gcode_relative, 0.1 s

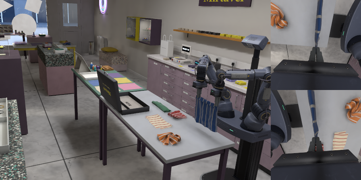R 417 -102 1130, -1 0 -100, 100 0 -1, 2. L 416 102 1130, 0 0 -100, -100 0 0, 2. Base. Camera 1730 1428 1774, -42 -86 -30, -90 43 4

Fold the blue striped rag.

T1 G91 G1 X12.2 Y0.5 Z-1.7 A0.0 B0.0 C0.0 S0.0
T2 G91 G1 X12.6 Y0.1 Z-0.2 A0.0 B0.0 C0.0 S0.0
